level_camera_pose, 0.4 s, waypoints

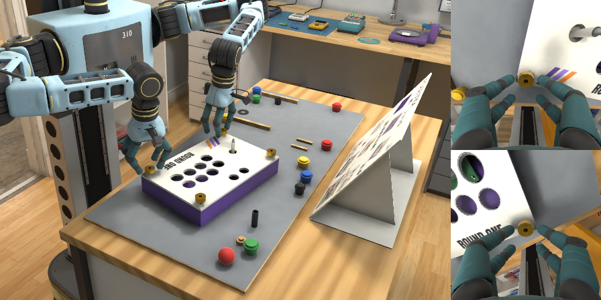R -171 593 913, -4 100 7, -88 0 -47, 35, tips 18 -25 131, 19 26 131, -19 25 131, -19 -25 131. L -3 595 1108, -8 100 3, -45 -1 -90, 35, tips 19 26 131, 19 -25 131, -19 -26 131, -19 25 131. Base. Camera 679, 2 52 86, 100 -3 0
R457648478496600507412500453035t500500500i500500500m500500500r500500500 L499649527492600503455499410035t500500500i500500500m500500500r500500500 B500500500

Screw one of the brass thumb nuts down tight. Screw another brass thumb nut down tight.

R455648474492600500496500400035r500501500 L499649523492600495555500417035i500499500
